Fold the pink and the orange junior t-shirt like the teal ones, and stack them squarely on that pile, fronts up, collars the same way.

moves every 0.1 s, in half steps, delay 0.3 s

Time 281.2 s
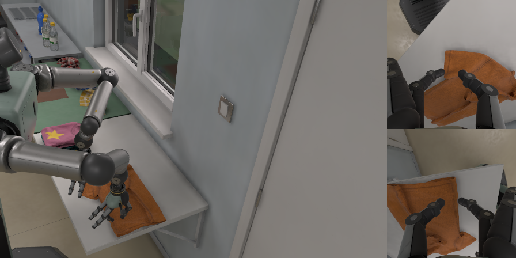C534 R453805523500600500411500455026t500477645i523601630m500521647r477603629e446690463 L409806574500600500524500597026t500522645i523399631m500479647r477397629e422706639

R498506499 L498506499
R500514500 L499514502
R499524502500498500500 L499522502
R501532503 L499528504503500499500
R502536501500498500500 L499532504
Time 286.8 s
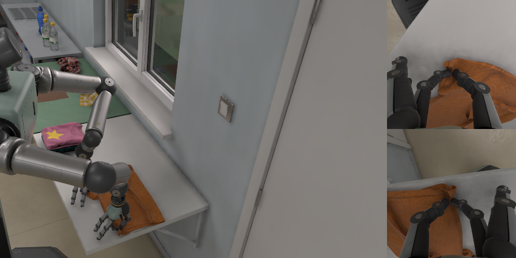C534 R454821523501600501412501453000t500487645i523588640m500504647r477588640e447701467 L410821575500600501524499597000t500510645i523412640m500492647r477412639e420717638

Ri500495503 Li500503501r500506503
Ri500496502 Li500505502
R496502499i500496502 L497504501i500505502
hold
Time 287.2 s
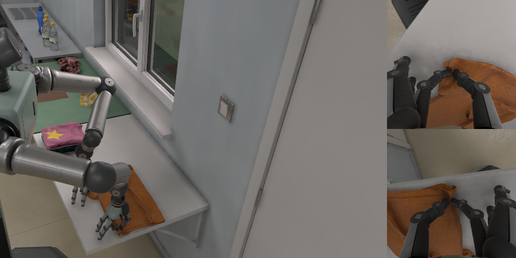C534 R454821523501600501412501453000t500487645i523586642m500504647r477580644e447701467 L410821575500600501524499597000t500510645i523417643m500492647r477419644e420717638

Ri500497501 L497502501
hold
Ri500498501
Ri500498501
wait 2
R496500499 L495500502500502500500
R494498498e499512497 L490498505500506500500
R494494500497500501500e497516490 L485492505500508500500
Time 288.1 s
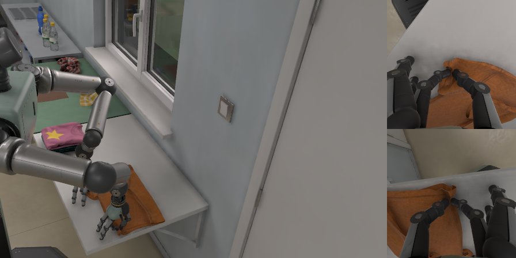C534 R454821523501600501412501453000t500487645i523578645m500504647r477578645e447701467 L410821575500600501524499597000t500510645i523422645m500492647r477422645e420717638

R491490501e499512497 L481488506498512499500
R490486503e500502500 L476484506498514499500
R488484504 L473480509500516500500
R486484503 L473478509500516500500
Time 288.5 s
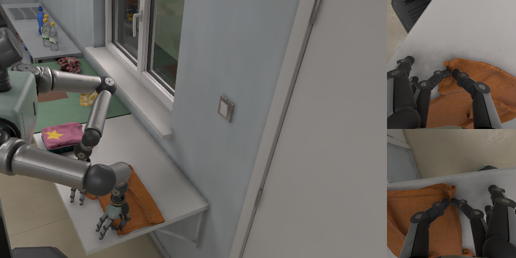C534 R454821523500600500412500453000t500487645i523578645m500504647r477578645e447703466 L408821575500600501528499596000t500510645i523422645m500492647r477422645e420716639

R484488503 L472480507499516502500
R484488503 L475478506499514502500
R483488505 L475478506500514500500
R482490504 L475476506500514500500
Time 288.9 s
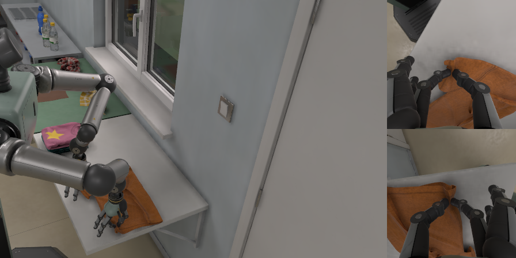C534 R451818524500600500412500453000t500487645i523578645m500504647r477578645e447702465 L402816577500600500540500592000t500510645i523422645m500492647r477422645e419714641

R479492505 L475478506500512500500
R480492503 L477480504500510500500
R482494504 L482484504502508501500
R487496501 L487486501502506501500
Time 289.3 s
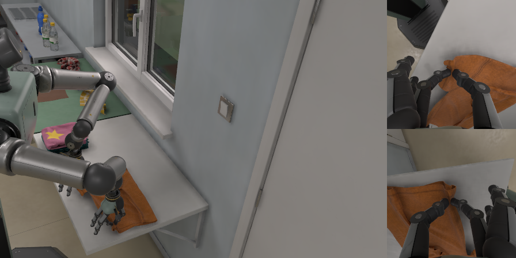C534 R448816525500600499412500453000t500487645i523578645m500504647r477578645e447701465 L398812578500600500548501588000t500510645i523422645m500492647r477422645e419712642

R489498500499500502500 L490490498500504500500
R494498500 L494494500
hold
hold
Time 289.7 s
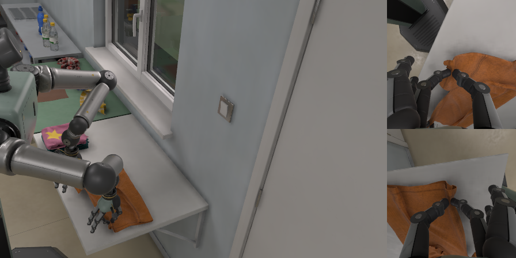C534 R444815526500600499412500453000t500487645i523578645m500504647r477578645e447701465 L394808579500600500554500584000t500510645i523422645m500492647r477422645e420710642

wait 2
L500494500500502500500
R500498500499500502500 L503488503497506501500
R502496501499500504500 L509482505495508502500
R503494503498500506500 L512478509494510504500
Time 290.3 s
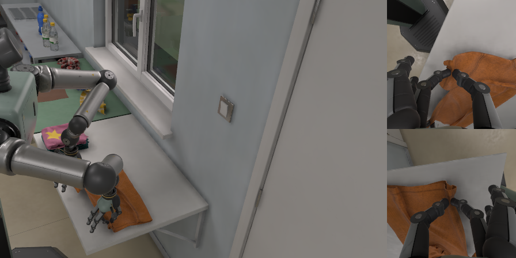C534 R444815526499600499412499453000t500487645i523578645m500504647r477578645e447701466 L394808579500600500554500584000t500510645i523422645m500492647r477422645e420710642

R505494504495500509500 L517472511492516505500
R507494505494500511500 L523470513491518507500
R507496505494500511500 L528474517491520507500e463468548
R509496505494500511500 L532478518490522509500e465466543
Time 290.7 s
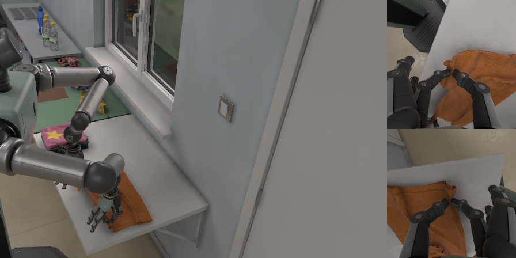C534 R445814526496600498412496453000t500487645i523578645m500504647r477578645e447701466 L396805581498600497559504581000t500510645i523422645m500492647r477422645e417707648

R507498505494500511500 L534480517490524509500e468478535
R508498503494500511500 L536484518490524509500e476484525
R508500503495500509500 L534488519492522510500
R508500503495500509500 L535490519492522510500
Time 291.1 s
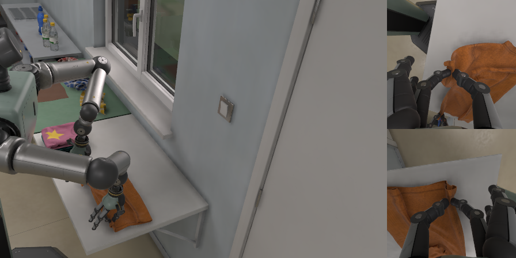C534 R446814527488599494413487453000t500487645i523578645m500505647r477578645e448700471 L401799584491599491570513571000t500510645i523422645m500492647r477422645e409700658

R506500502494500511500 L536492518494524511500
R507500505494500511500 L538494518494524511500
R508500503494500511500 L538500518494524511500
R508500503496500511500 L536506518494524511500
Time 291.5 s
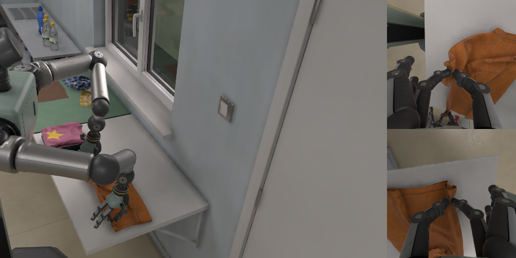C534 R448814528481598489414478454000t500487645i523578645m500505647r477578645e448701476 L409796588481597486579523556000t500510645i523422645m500492647r477422645e405696662

R508502503494500511500 L534510517496524511500
R508504503495500509500 L532514516497522509500t500473484
R507504505495500509500 L532518516498522510500
R508502503494500511500 L531522516498522510500
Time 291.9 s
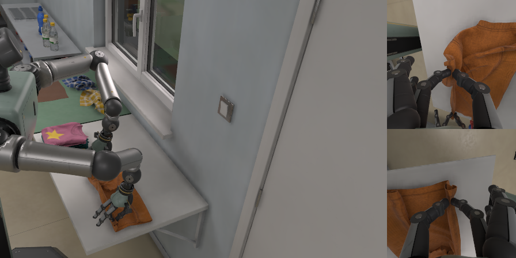C534 R450814529472595485416469455000t500487645i523578645m500505647r477578645e448702483 L418797592470594486586533540000t500510645i523422645m500492647r477422645e407695660

R508502503494500511500 L530524511498522510500
R506502502495500509500 L527528512498522510500
R505504504497500508500 L524530511498522510500
R504504501495500507500 L520532509499522508500
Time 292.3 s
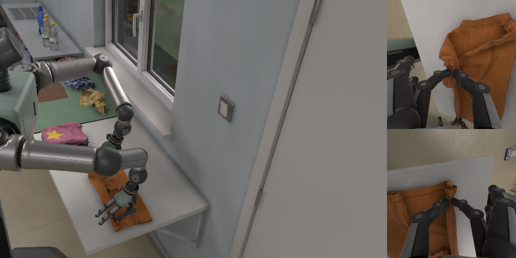C534 R452815530465592481419461457000t500487645i523578645m500505647r477578645e448704491 L425801596461591489588541524000t500510645i523422645m500492647r477422645e413696653

R502504501495500507500 L517528506500518506500e532512448
R502502501498500506500e492504538 L511524504500512504500
R502500501499500504500e493498531 L508518503501510503500
Re496500522 L504512501501508503500
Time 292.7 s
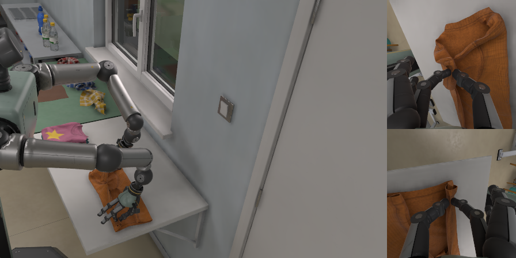C534 R453816531459589478422454458000t500487645i523578645m500505647r477578645e446707499 L431807599452588495587548509000t500510645i523422645m500492647r477422645e420700643

L502504501
hold
R497500497
hold
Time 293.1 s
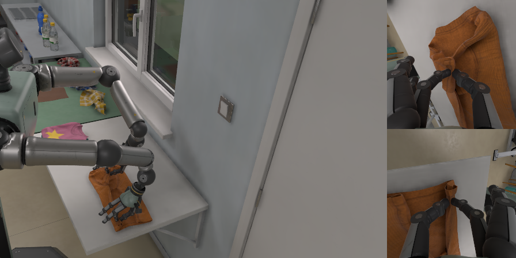C534 R454816531456587477423451459000t500487645i523578645m500505647r477578645e445707504 L433812600449586499586551502000t500510645i523422645m500492647r477422645e424702636

hold
R498500499499500502500 L501500498
R500500500 L504502500499502502500
R502500501 L508502503
R504500500499502502500 L509502503499504502500
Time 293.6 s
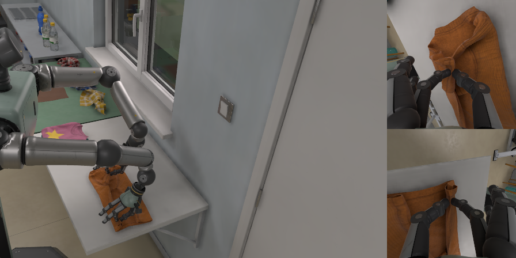C534 R454816531457587477423451459000t500487645i523578645m500505647r477578645e445707504 L433812600449586499586551502000t500510645i523422645m500492647r477422645e424702636

R506502500497502503500 L511504504501506503500
R508502503497500503500 L515506506500506504500
R505502504 L516506504499506504500
R504500501499500502500 L511504504499504502500
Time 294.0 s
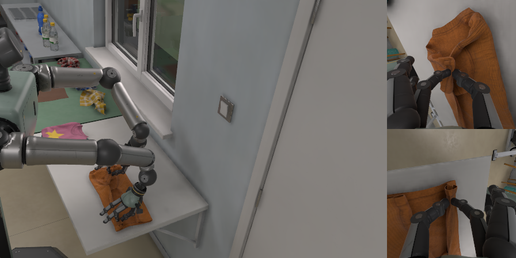C534 R455817532455586477424449459000t500487645i523578645m500505648r477578645e444708507 L435813601448585500585552500000t500510645i523422645m500492647r477422645e425702633

R502498501 L506500502
R500498500e494504517 L504500501502502501500
Re498502512
hold
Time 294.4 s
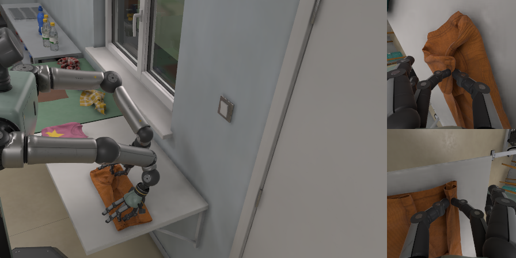C534 R457818533453585475425447460000t500487645i523578645m500505648r477578645e441711513 L438814602446584502584554496000t500510645i523422645m500492647r477422645e427704628

R497498497500500500500
hold
hold
hold
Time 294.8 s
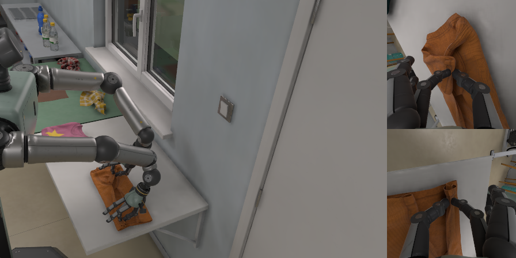C534 R458818533453585475425447460000t500487645i523578645m500505648r477578645e441711515 L439815603445584503584555496000t500510645i523422645m500492647r477422645e428704626

hold
R495498496
R496498494
hold
hold
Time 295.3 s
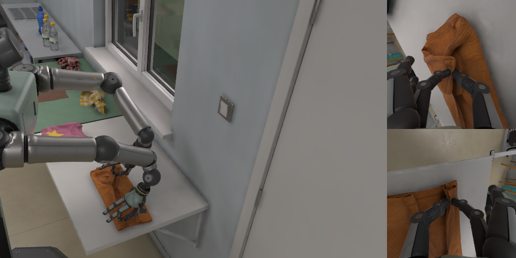C534 R458818533453585475425447460000t500487645i523578645m500505648r477578645e440711515 L439815603445584503584555496000t500510645i523422645m500492647r477422645e428704626

R494498498
hold
Rt500523488i500502499m500466476r500502499 Lt500477487i500498499m500533479r500498499
Rt500510495i500511494m500485489r500511494 Lt500494494i500490495m500513491r500488494
Rt500494499i500518489m500508497r500518489 Lt500514499i500482490m500487499r500482490
Rt500488500m500517499r500517490 Lt500521500i500482489m500478500r500485491
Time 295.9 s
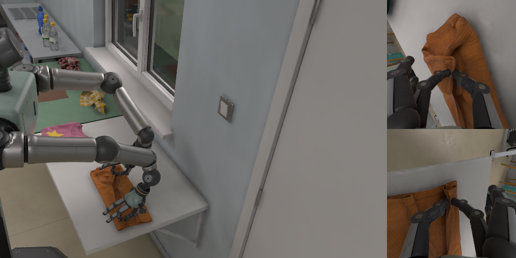C534 R457818533453585475425447460000t500487645i523578645m500505648r477578645e441711514 L439815603445584503584555496000t500510645i523422645m500492647r477422645e428704626

Rt500486501i500513491m500519500r500513491 Lt500524500i500487491m500474501r500487491
Ri500510492r500510492 Lt500516500i500491492m500483501r500490492
Rt500496501m500506501r500505496 Lt500507500i500494495m500494500
Rt500499500r500504496 Lr500496496
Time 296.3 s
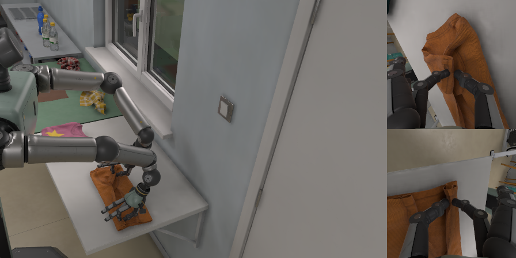C534 R457818533453585475425447460007t500485644i523592637m500510645r477593637e441711514 L439815603445584503584555496014t500517644i523407637m500485645r477408637e428704626

Rm500499500
Lr500498498
Rm500499500
Lr500498498
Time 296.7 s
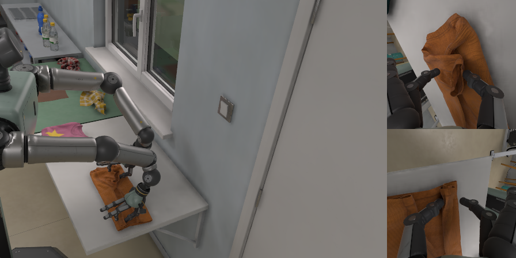C534 R457818533453585475425447460031t500475645i523602630m500524647r477601630e441711514 L439815603445584503584555496045t500532645i523398629m500469646r477399630e428704626

Lr500496496
hold
R495498496501500498500 L498498499499500497500r500497498
R495498496504500495500 L498498499500500496500
R497498497505500491500 L498496499501498492500r500497497
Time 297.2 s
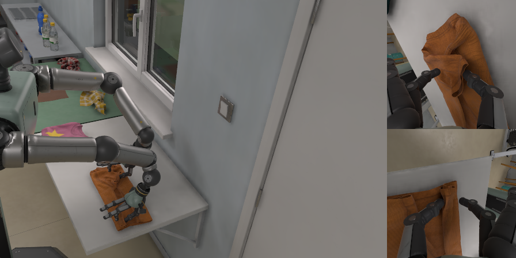C534 R457818533453585475425447460029t500476645i523602629m500523647r477603629e441711514 L439815603445584503584555496045t500532645i523397629m500470646r477401632e428704626

R497496497507500488500 L497496497500498487500r500498498
R497496497509500482500 L496494499501498481500r500499499
R497496497513500477500 L496494499499496478500
R496496499513500475500 L499494497498496476500
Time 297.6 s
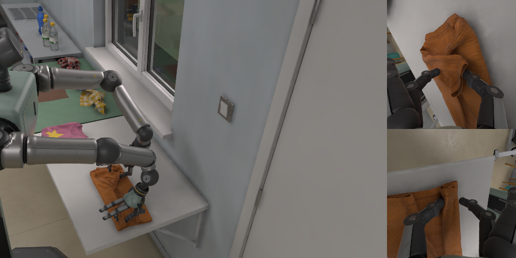C534 R457818532457587477423451459029t500476645i523602629m500523647r477603629e443709509 L439814603449586502586551497045t500532645i523397629m500470646r477398630e427703629

R497496501513500475500 L498494499498496476500
R497496501513500477500 L496494499500496477500
R496498499511500481500 L496496499499496480500
R498496499509500486500 L498496499499496485500
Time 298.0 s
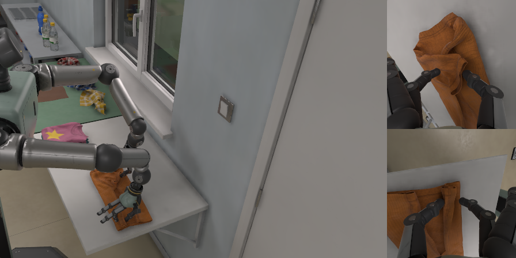C534 R457817533473595485416469455029t500476645i523602629m500523647r477603629e447704494 L440814603464593501593536499045t500532645i523397629m500470646r477397629e423700639

R498496499508500490500 L500496500500498489500
R498498499505500493500 L499496497500498494500
L499498497500500496500
L498498499
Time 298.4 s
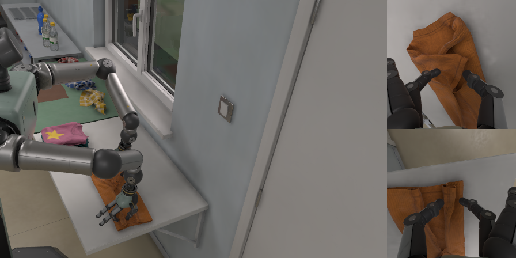C534 R458817533485599492413483454029t500476645i523602629m500523647r477603629e448701483 L440813603477597500597523501045t500532645i523397629m500470646r477397629e418698647

L498498499500500500500
hold
hold
hold
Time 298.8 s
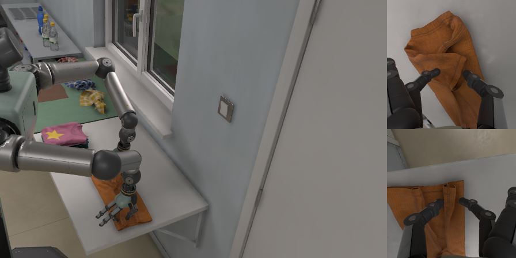C534 R458817533487599493413486453029t500476645i523602629m500523647r477603629e448701481 L440813603480598499598521501045t500532645i523397629m500470646r477397629e417698649

R500500500
hold
hold
hold
hold
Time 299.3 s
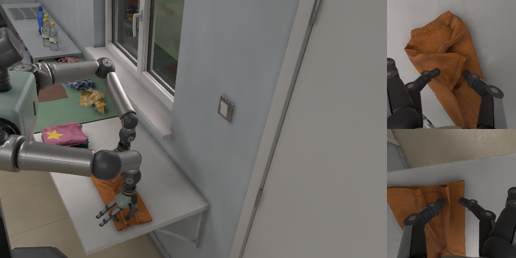C534 R458817533487599493413486454029t500476645i523602629m500523647r477603629e448701481 L440813602479598499598521501045t500532645i523397629m500470646r477397629e417698649

hold
R506500502501500496500t500501500m500498500 L498488499501500496500t500498500m500501500
R512502507503500492500t500503500i500499501m500495499r500499501 L499478497501502492500t500495500m500504500
R519500511505500491500t500501500i500501500m500499500r500500501 L502466494500506489500
R523500513506500489500t500502499i500500501m500496499 L503458491499512485500t500495500m500504500
R523496513507502488500t500499500i500501500m500501500 L510454484498520482500t500495500m500504500e494466504
R519494511506504489500t500499500 L515458478498526482500t500495500m500504500
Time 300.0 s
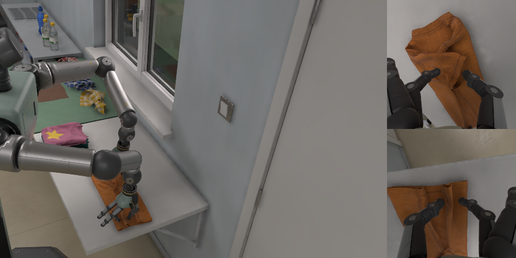C534 R459817534489599494412488453028t500476645i523602629m500522647r477603629e448701482 L440812602481598500598519501044t500531645i523397629m500470646r477397629e416697650

R516490508505508493500t500499501r500501499 L521464472499528485500m500504500
R511488506502510494500r500502498 L525470467500532489500m500504499
R504484501501516496500 L528476464500534494500t500492498i500504503m500513497r500504504
R498480499501522498500 L529484462500532496500t500499500i500500499m500501500r500499500
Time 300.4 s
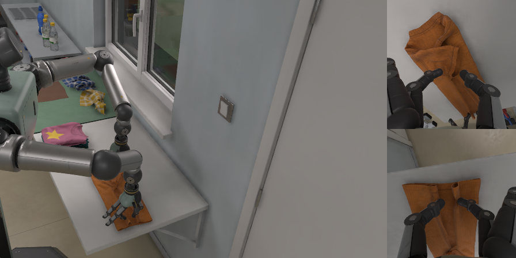C534 R465817537497600499411497454025t500477644i523602629m500520646r477601631e448701481 L443802599494600500599506487032t500525645i523397629m500476646r477397629e414690652

R493478495500528500500 L526488463499526497500t500495499i500501501m500505499r500501501
R488478491500532500500 L525490467500522500500t500503501i500497498m500495502r500499499
R486478491500532500500 L524494470500520500500r500499499
R486480491500532500500 L521494472500518500500
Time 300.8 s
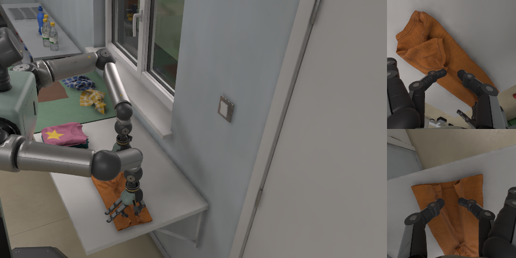C534 R466814538500600500406500465026t500477645i523603629m500521646r477601631e448700479 L449797592500600500593500464019t500520644i523400631m500484645r477399630e418686646

R486480491500534500500 L519494471500516500500
R486480491500534500500e500496487 L521494472500514500500
R486482491500534500500e497494490 L521496472500514500500e516494461
R486482493500534500500 L521496472501516498500e516492461
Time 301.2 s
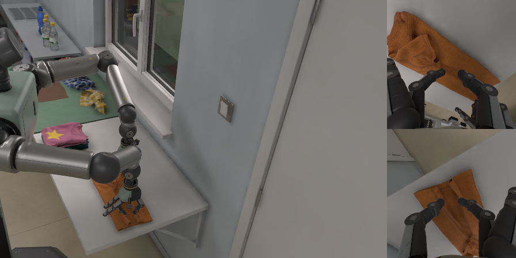C534 R464810536500600500401500489026t500477645i523603629m500521646r477601631e448699475 L454796585500600500587500450025t500522645i523397629m500480646r477399631e422685640

R488482493500534500500 L522496470501516498500
R486488491500534500500 L520498469500516500500
R488490491500534500500 L523498466500516500500
R489492494500534500500 L522498463500516500500
